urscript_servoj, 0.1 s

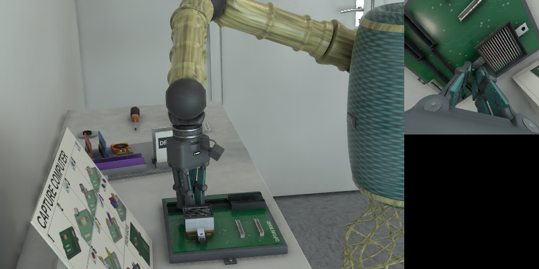R joints 113 0 69 90 -66 -70 -41, 653 260 58, 0 1 -100, 84 55 0, 15. Torso joints 521. Camera 766 1522 626, -11 -94 -31, -99 12 -3
servoj([1.9660, 0.0027, 1.2008, 1.5793, -1.1510, -1.2217, -0.7200])
rq_move(222)
set_torso([0.521])

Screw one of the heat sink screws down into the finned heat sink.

servoj([1.9214, 0.0061, 1.2479, 1.5610, -1.2016, -1.2700, -1.1557])
